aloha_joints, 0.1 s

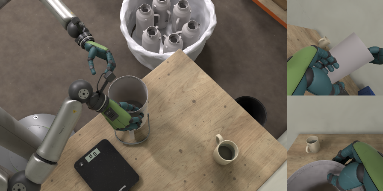R joints 83 12 -69 85 29 -95 125, 693 10 1163, 51 39 -77, 61 -79 0, 10, tips 15 32 124, 21 56 125, 4 60 125, -13 57 122, -27 62 109. L joints 28 68 -44 117 28 6 128, 524 170 1104, 16 -99 0, -99 -16 -1, 32, tips 15 -23 124, 21 -70 125, 4 -71 125, -12 -71 122, -28 -73 109. Camera 769 -329 2232, -6 35 -93, 99 15 -1
[0.480, 1.195, -0.774, 2.038, 0.484, 0.097, 2.237, 0.34, 0.015, -0.023, 0.124, 0.021, -0.070, 0.125, 0.004, -0.071, 0.125, -0.012, -0.071, 0.122, -0.028, -0.073, 0.109, 1.441, 0.210, -1.209, 1.478, 0.501, -1.652, 2.173, 0.11, 0.015, 0.032, 0.124, 0.021, 0.056, 0.125, 0.004, 0.060, 0.125, -0.013, 0.057, 0.122, -0.027, 0.062, 0.109]

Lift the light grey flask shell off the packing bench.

[0.481, 1.195, -0.774, 2.037, 0.484, 0.096, 2.237, 0.34, 0.015, -0.023, 0.124, 0.021, -0.070, 0.126, 0.004, -0.070, 0.125, -0.012, -0.072, 0.122, -0.028, -0.073, 0.109, 1.441, 0.210, -1.209, 1.478, 0.501, -1.652, 2.173, 0.03, 0.015, 0.036, 0.124, 0.021, 0.052, 0.126, 0.004, 0.055, 0.125, -0.013, 0.051, 0.121, -0.027, 0.056, 0.109]
